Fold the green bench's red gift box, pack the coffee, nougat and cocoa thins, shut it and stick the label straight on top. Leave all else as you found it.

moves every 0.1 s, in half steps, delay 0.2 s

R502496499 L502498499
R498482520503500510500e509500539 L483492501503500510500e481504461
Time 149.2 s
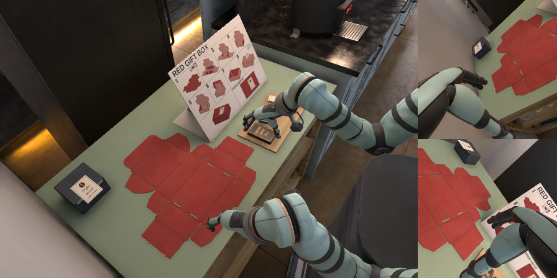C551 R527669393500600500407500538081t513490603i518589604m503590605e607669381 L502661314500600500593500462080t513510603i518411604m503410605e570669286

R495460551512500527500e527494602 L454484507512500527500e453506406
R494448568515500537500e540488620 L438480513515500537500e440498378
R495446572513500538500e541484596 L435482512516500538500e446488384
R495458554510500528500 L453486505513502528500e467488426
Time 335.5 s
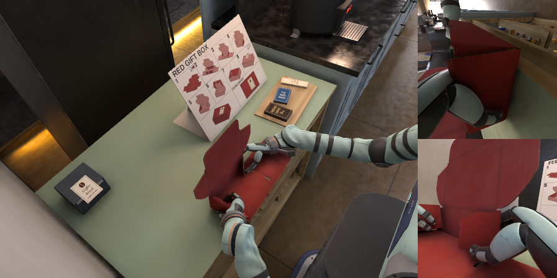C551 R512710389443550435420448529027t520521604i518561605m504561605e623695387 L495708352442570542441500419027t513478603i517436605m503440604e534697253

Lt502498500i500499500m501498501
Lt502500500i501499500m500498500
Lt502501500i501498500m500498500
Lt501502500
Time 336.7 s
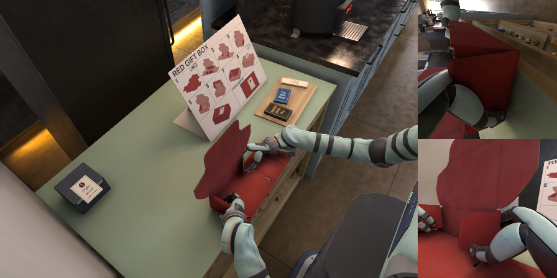C551 R512710389443550435420448529027t519521604i518561605m504561605e623695387 L496709352444572541441500419036t513483604i517432605m503437605e533696254

L499492498t500502500i500499500m500499500
L497484497t500504500i500497500m500498500
R502502499 L496484495t500504500i500497500m500497500
L496488493t500504500i500497500m500497500
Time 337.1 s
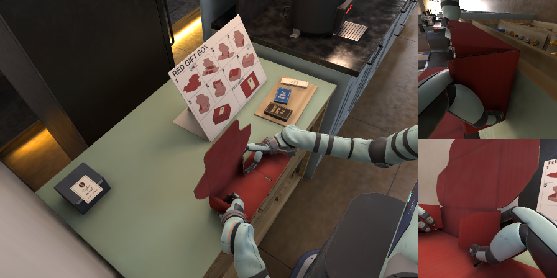C551 R512710389443550435420448529027t520521604i518561605m504561605e623695387 L495708352444572541441500419033t513481604i517433605m503437605e533696253

L495492491t500504500i500497500m500497500
L495496491t500508500i500495500m500494500
L496498493i500495500m500494500
L496502495t500506500m500495500
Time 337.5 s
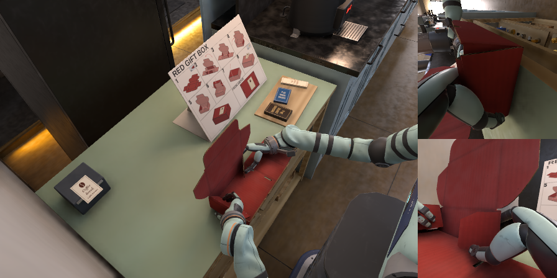C551 R512710389443550435420448529027t520521604i518561605m504561605e623695387 L494706351442570542441500419042t513485604i518428605m503433605e532696252

L499506498m500498500
L502510499
L502512499
L500514500i500501500
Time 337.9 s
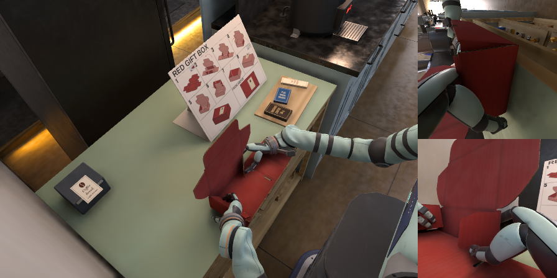C551 R512710389443550435420448529027t520521604i518561605m504561605e623695387 L493707350442570542441500419055t513492604i517422605m503427605e532696251

L499518498
L499520498i501502500
L497524497501502504500
L497526497i501502500e519508495
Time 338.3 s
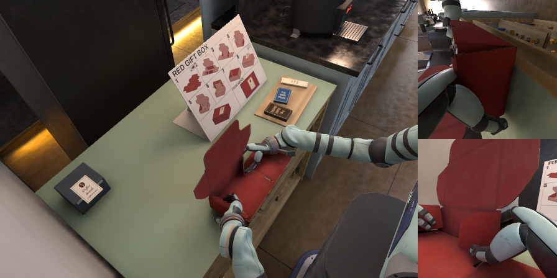C551 R512710389443550435420448529027t519521604i518561605m504561605e623695387 L494708350443571542441501419055t513493604i517423605m503427605e532696251

hold
hold
Li500502500
hold
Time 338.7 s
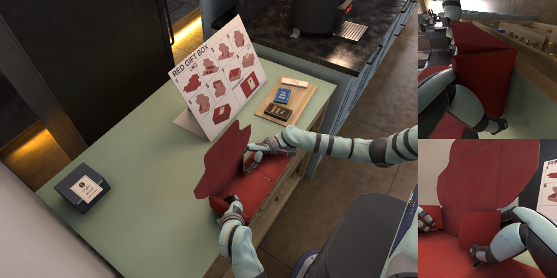C551 R512710389443550435420448530027t519521604i518561605m504561605e622695387 L494708350445573541441501419055t513493604i518424605m503427605e532696252

L494522499505502512500t500494500m500505500
L494522499503502513500
L496522498501502514500m500505500
L496522498500502516500t500496500m500499500
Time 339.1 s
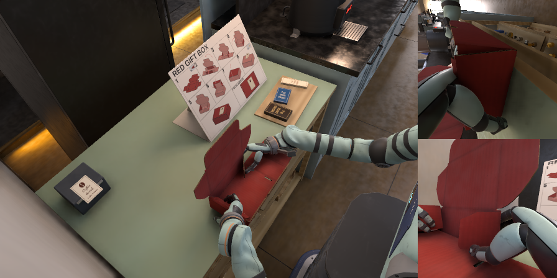C551 R512710389443550435420448530027t519521604i518561605m504561605e622695387 L494709350445573540441499419051t513491604i518424605m503429605e531696252

L494522499501502514500t500496500i500501500
L494522499503500513500
Lt500497500
Lt500497500
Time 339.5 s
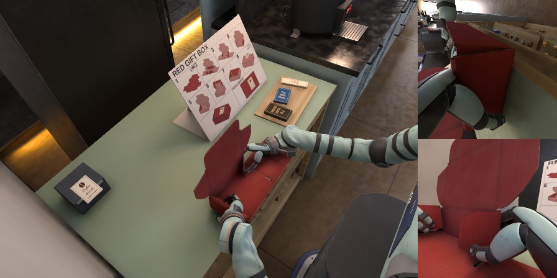C551 R512710389443550435420448529027t519521604i518561605m504561605e623695387 L494709350443573538440495420046t513486604i518424605m503429605e531696253

hold
Lt500498500
Lt500498500
Lt500498500
Lt500498500
Lt500498500
Lt500498500
hold
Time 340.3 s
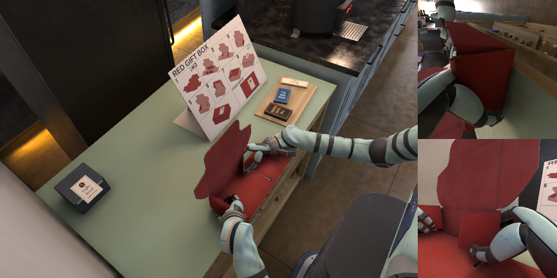C551 R512710389443550435420448529027t519521604i518561605m504561605e623695387 L494709350442573537441494420041t513480604i518424605m503429605e531696253

Lt499500500i500504501m500501500
Lt500491498i500510501m500504500
Lt502481494i500517499m501508499
Lt503475490i500521497m501510498
Lt502482492
Lt502480492i500520497m500509498
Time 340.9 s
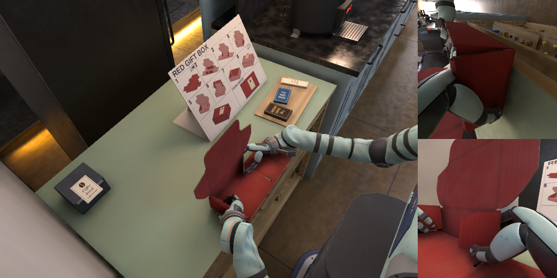C551 R512710389443550435420448529027t519521604i518561605m504561605e623695387 L495709350443573537441494420029t513472603i518429606m503432605e531696253

Lt502480492
Lt502479491i499520496m500509498
Lt502478490m500509498
Lt501489496i500510498m500504499
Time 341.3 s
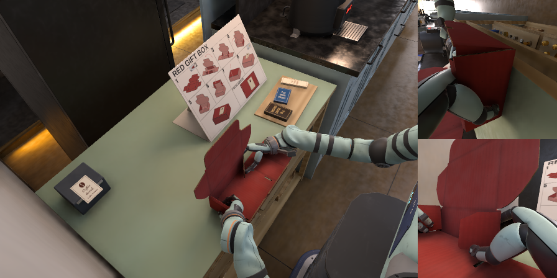C551 R512710389443550435420448529027t519521604i518561605m504561605e623695387 L494709350442573537441494419022t514470602i518433605m504437604e531696253

Lt501500500i501500500m500499500
Lt500501500i501499500
Lt500501500i500499500m500498500
L495522497t500502500i500499500m500498500
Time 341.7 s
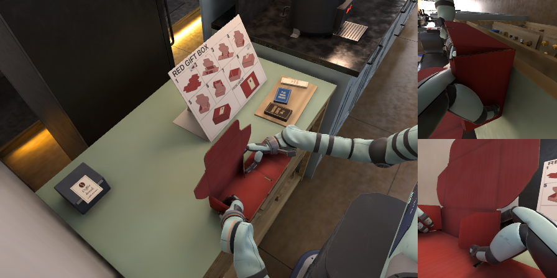C551 R512710389443550435420448529027t519521604i518561605m504561605e623695387 L494709350442573537441494420025t514471603i518431605m504436605e531696253

Lt500502500i500499500m500498500
Lt500516501i500493500m500491500
Lt499517501i500493500m500490500
Lt499515501i500493500m500492500
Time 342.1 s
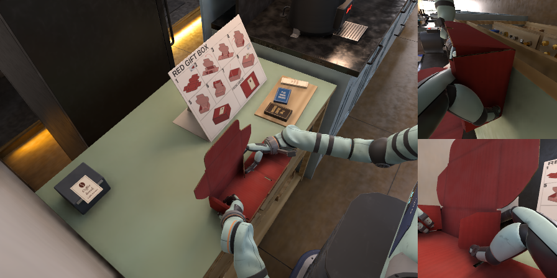C551 R512710389443550435420448529027t519521604i518561605m504561605e623695387 L495709350442573537441494419030t513474603i518428605m503433605e531696253

Li499498500m500499501
Lt500504501i500501500m500504501
Li500503500m500505500
L494520499507502512500i500503500
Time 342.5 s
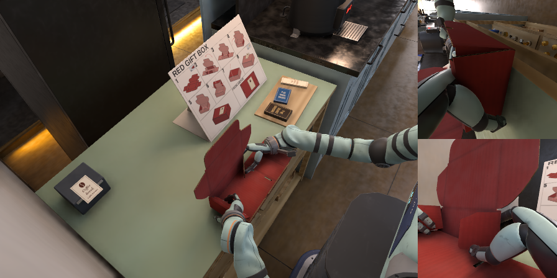C551 R512710389443550435420448529027t519521604i518561605m504561605e623695387 L494709350442573537441494419054t512490604i518421605m503425605e531696253

hold
L494522499509502511500i500502500m500501500
L494524499i500502500
L494524499507502512500i500502500
